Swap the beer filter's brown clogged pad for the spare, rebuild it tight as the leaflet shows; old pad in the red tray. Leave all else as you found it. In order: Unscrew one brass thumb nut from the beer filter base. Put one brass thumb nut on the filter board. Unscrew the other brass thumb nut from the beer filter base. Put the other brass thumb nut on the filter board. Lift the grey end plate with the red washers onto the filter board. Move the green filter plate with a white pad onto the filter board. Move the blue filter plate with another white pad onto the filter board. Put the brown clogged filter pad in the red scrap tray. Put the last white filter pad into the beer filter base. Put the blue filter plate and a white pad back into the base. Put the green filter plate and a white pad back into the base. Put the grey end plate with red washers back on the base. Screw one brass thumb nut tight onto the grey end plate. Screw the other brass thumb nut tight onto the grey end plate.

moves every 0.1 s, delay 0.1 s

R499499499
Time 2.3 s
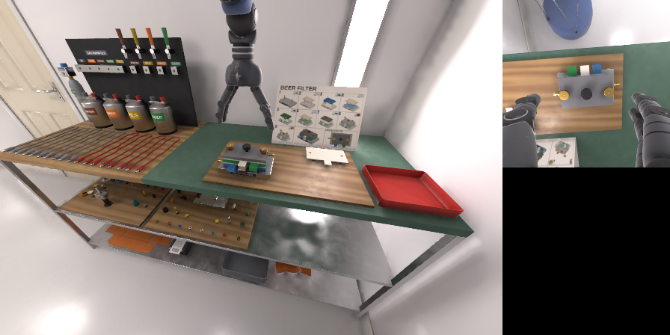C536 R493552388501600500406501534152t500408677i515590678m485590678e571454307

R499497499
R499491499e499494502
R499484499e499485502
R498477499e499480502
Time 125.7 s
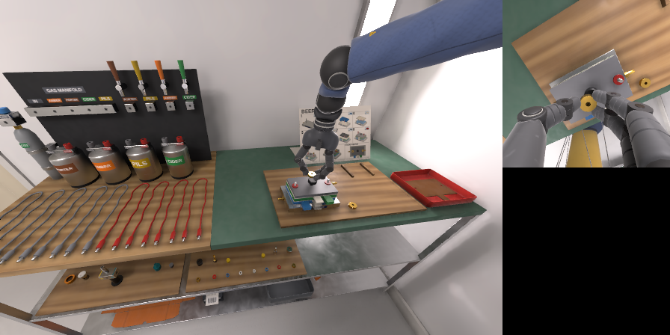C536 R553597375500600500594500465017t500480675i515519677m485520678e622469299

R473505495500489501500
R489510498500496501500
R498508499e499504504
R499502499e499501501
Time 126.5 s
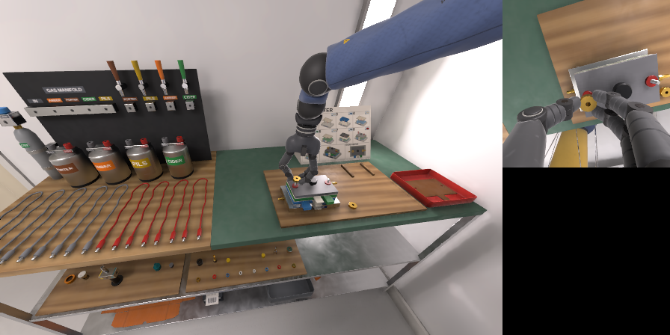C536 R541601373500600500599500483017t500480675i515519677m485520678e615468303

R499501499
R499501499
R499501499
R499501499
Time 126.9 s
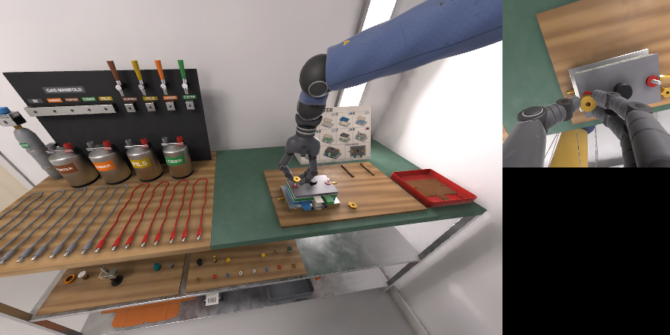C536 R541602372500600500599500483017t500480675i515519677m485520678e616469304

R499501499
hold
hold
R499502500
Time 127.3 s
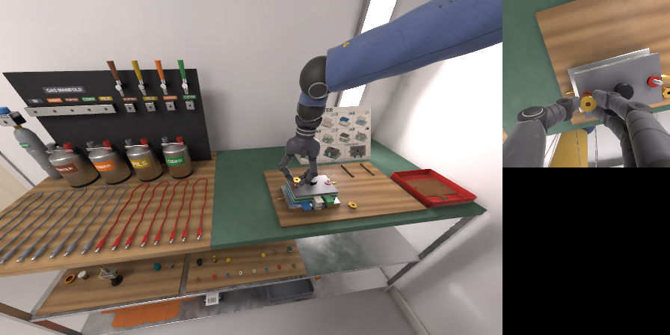C536 R541602372500600500599500483017t500480675i515519677m485520678e616469304

R499504500
R499504499
R499503499
hold
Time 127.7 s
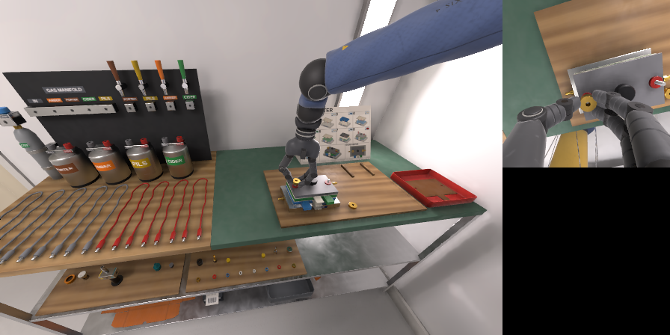C536 R541604372500600500599500483017t500480675i515519677m485520678e616470305

R499500499500502500500
R499499499500511500500
R499499500500522500500
R500500500500535499500
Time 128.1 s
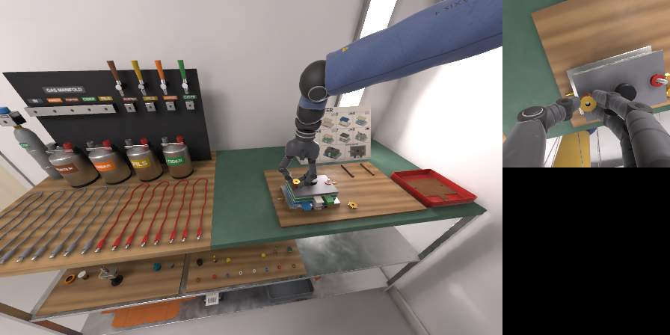C536 R541604372500600500596500472017t500480676i515519677m485520678e618472305

R500499500500546499500e508513506
R500499500500550500500
R501499500500550500500e511515505
R501499499500550500500
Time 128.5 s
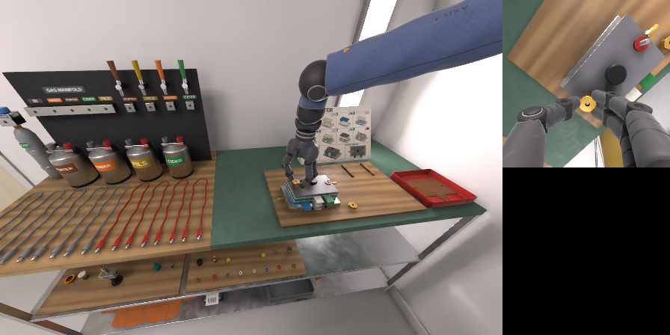C536 R542605373499600500558500419017t500479676i515518677m485519678e622478307

R501499499500550500500t500518493i500489496m500486494e509515505
R501499499499541500500
R500499499500521499500
R500499499500506499500
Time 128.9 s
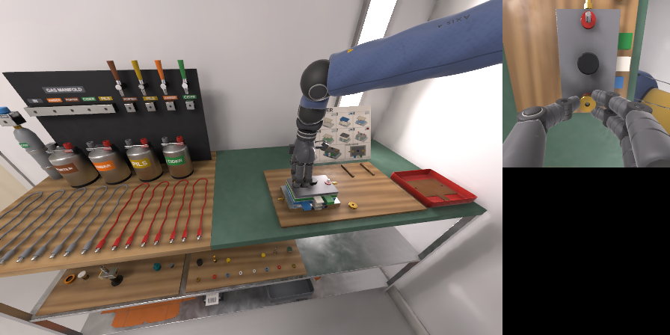C536 R542605373499600500499500400017t500479676i515518677m485519677e625482309

hold
hold
R496500497t500510496i500494498m500492497
R494500495t500501500i500499500m500499500
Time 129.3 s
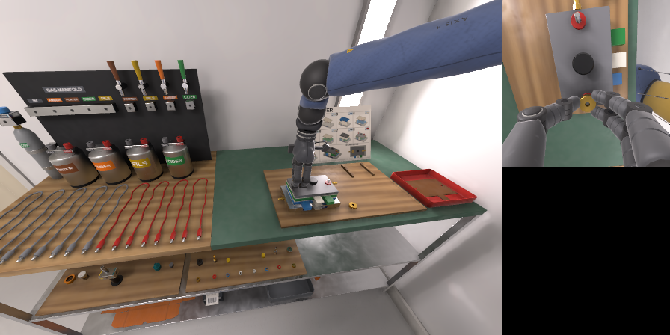C536 R542605373500600500497500400017t500479676i515518677m485519677e625482309

R501500492t500499500i500501500m500502500
R510501488t500499499i500503500m500504500
R518501483t500500499i500505500m500505500e519501486
R517500478e519499484
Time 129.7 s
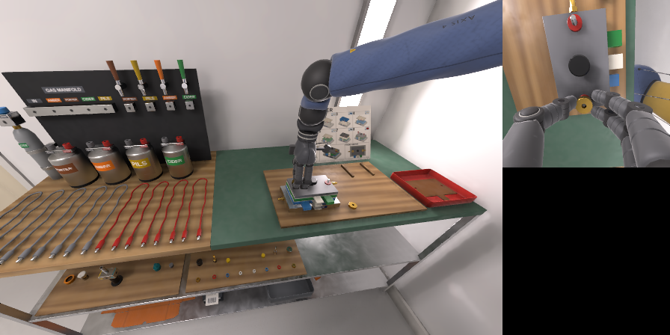C536 R544605370500600500497500400025t500471677i515519677m485520677e627482307

R502499476
R485499479t500503499
R474499489t500501500i500502501m500501501
R468499498
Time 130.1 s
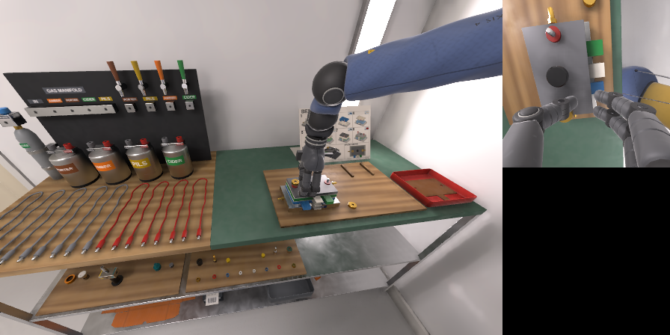C536 R544605361500600500497500400024t500477675i515523677m485524677e629481305

R469499511t500494502i500501500
R478500520t500492502e480502516
R496500523t500491503e491502508
R513500519t500495501e504504500
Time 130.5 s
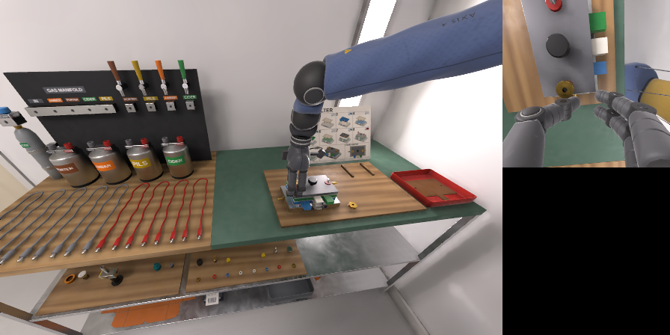C536 R535605365500600500497500400025t500476676i515524677m485524678e622481310

R524499510t500499500e514504493
R527499500e519503489
R525499489t500505499e522502485
R519499481t500507499e520501485
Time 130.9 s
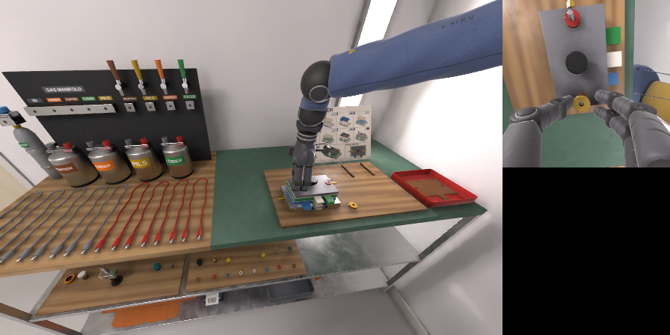C536 R544605369500600500497500400034t500468677i515524677m485524678e629482305

R502499477t500508499e510499491
R484498479t500504499
R474499488t500500499i500501501m500501500
R470499499t500498500
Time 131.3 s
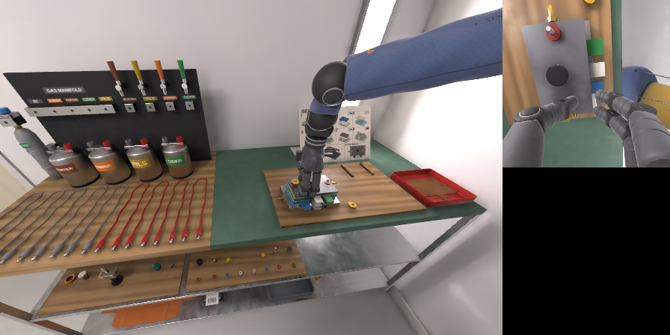C536 R545605362500600500497500400026t500476676i515524677m485524678e630481303

R471500511t500494502
R478500520t500492503
R495500523t500491503e491503509
R513500520t500492502e503503500
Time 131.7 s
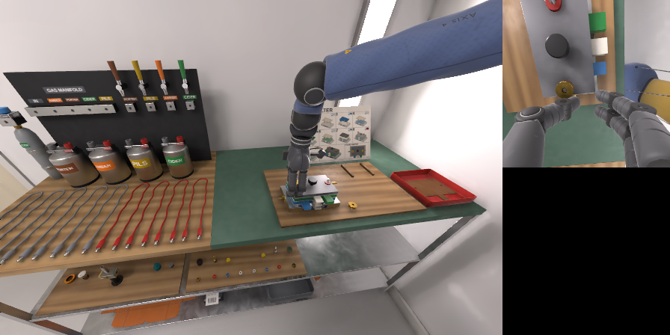C536 R535605365500600500497500400025t500477675i515525678m485525678e623481310

R524499510t500498500e514503493
R528499501e520503488
R525499489t500505499e522502485
R518499481t500506499e520501485
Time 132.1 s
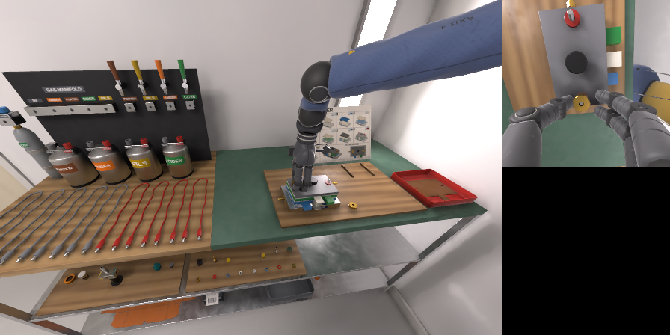C536 R543605370500600500498500400035t500467678i515525678m485525678e626482307

R501498478t500506499e511499492
R485499479t500505499e499499500
R474499488t500502500e489499508
R468499498e483501514
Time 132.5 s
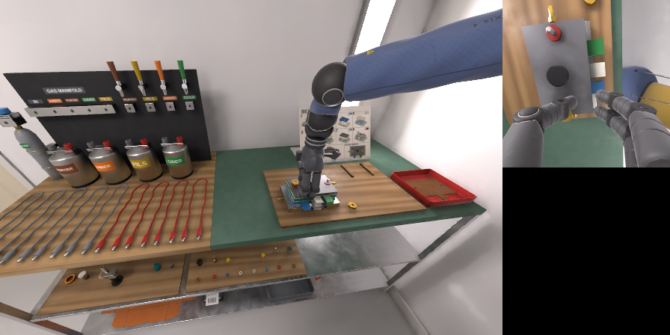C536 R546606362500600500497500400028t500474676i515525678m485525678e630481303

R470499511t500495501e480502518
R478501520t500492502e481504517
R496500523t500491502e492504509
R513500520e504505501
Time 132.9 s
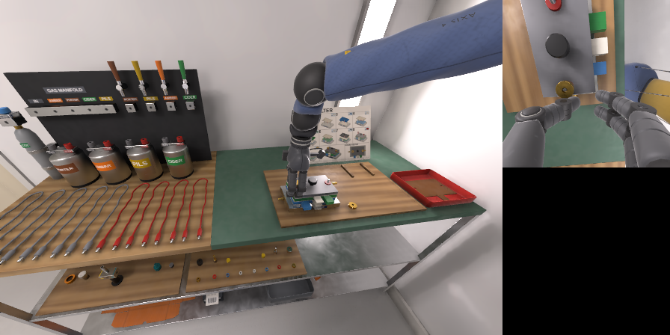C536 R535606365500600500497500400026t500476676i515525678m485525678e622481310

R524498511t500499500e515504493
R527499500e519503488
R525499489t500505499e521502485
R520499482t500507499e521501485
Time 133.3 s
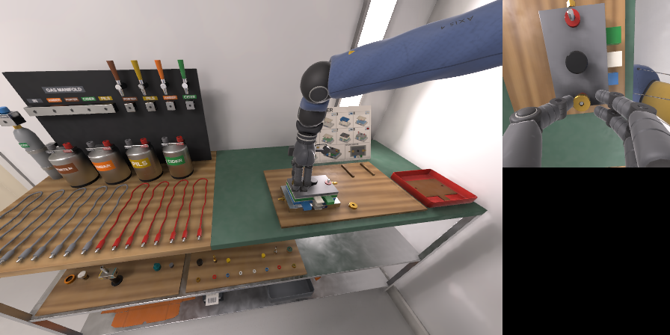C536 R543606370500600500498500400035t500468678i515525678m485525678e626482307

R511499486e513501491
hold
Rt500500499
Rt500499500
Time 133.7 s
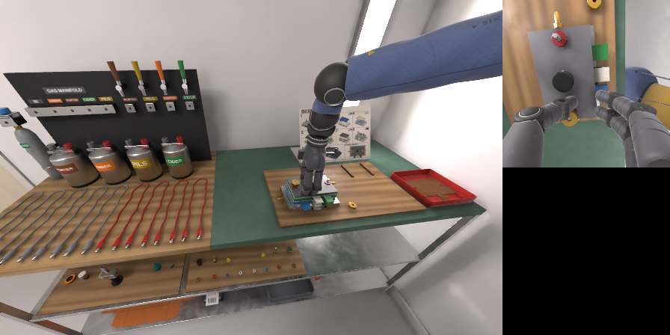C536 R549606365500600500498500400028t500474677i515525678m485525678e631482303

R498499498
R490498490
R481498484
R474499488
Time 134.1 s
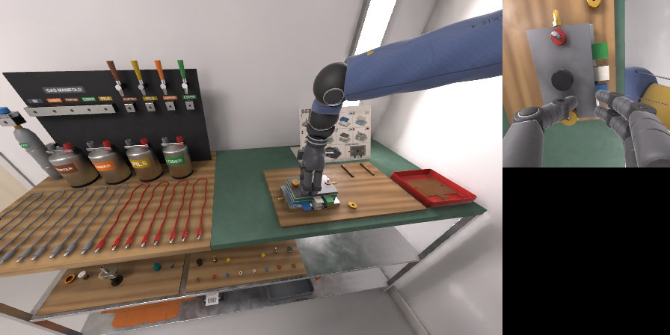C536 R547606363500600500497500400030t500473677i515525678m485525678e630481303

R467499497
R468500511t500494502e478501517
R477501520t500492502e480502516
R496501523t500491502e492504509
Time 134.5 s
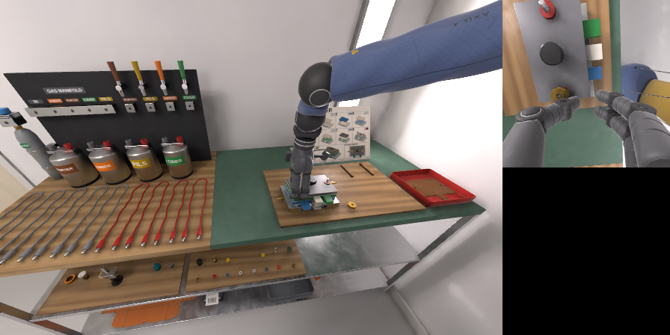C536 R537605363500600500497500400024t500479675i515525678m485525678e624481309

R514500519t500495501e505505500
R524499510t500500501e515504492
R527498500t500502500e519503489
R525499489t500505499e521502486
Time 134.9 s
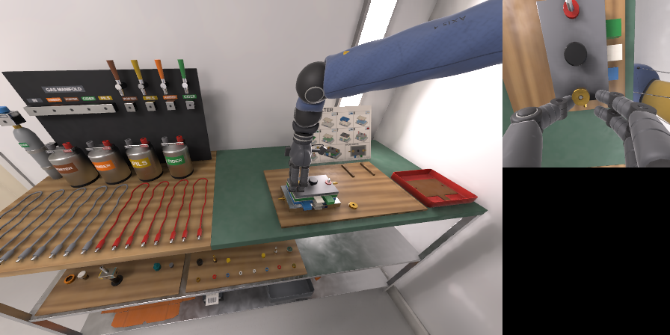C536 R540606370500600500498500400034t500468678i515525678m485525678e624481308

R518499481t500507498e520501485
R501499477t500506498e510500492
R484499479e499498500
R474499488t500501500
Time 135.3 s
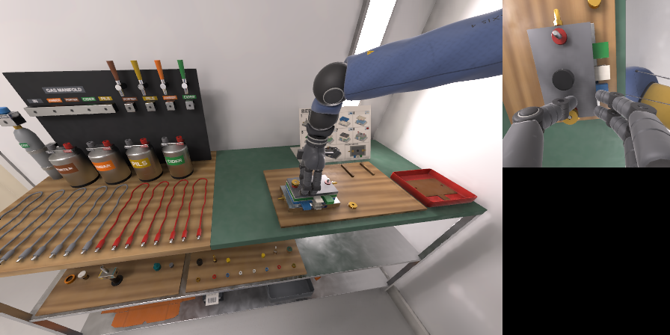C536 R547606364499600500498500400029t500474676i515525678m485525678e631481303

R469499498t500498501
R470500511t500494502
R478501520t500492502
R496500523t500491502
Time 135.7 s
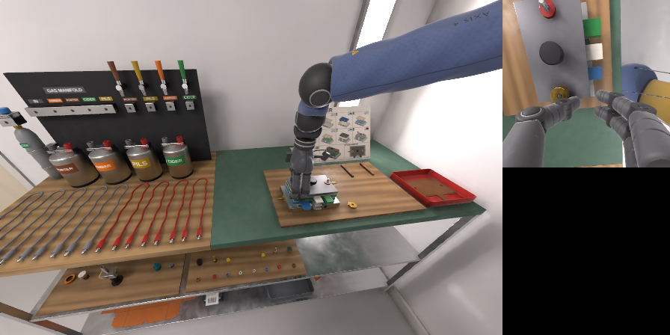C536 R537606362500600500497500400023t500479675i515525678m485525678e624481308

R513500520t500493502e504503500
R524499510t500499501e513502492
R527498500e519502488
R525499489t500505499e521502486
